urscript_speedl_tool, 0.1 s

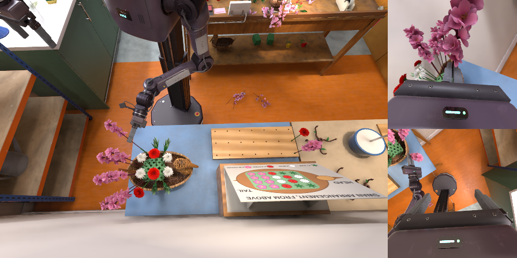R -531 424 505, 0 100 0, -92 0 39, 110. L -322 805 274, -34 30 -89, -40 81 43, 2. Base. Camera 960, -2 92 38, 100 2 0

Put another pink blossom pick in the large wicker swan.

speedl(in_tool([-0.003, -0.001, -0.001, 0.00, 0.00, 0.00]), a=5) # right
rq_move(0) # right
speedl(in_tool([0.019, -0.003, 0.101, 0.00, 0.00, 0.00]), a=5) # left
rq_move(255) # left
set_base([0.000, 0.000, 0.00])
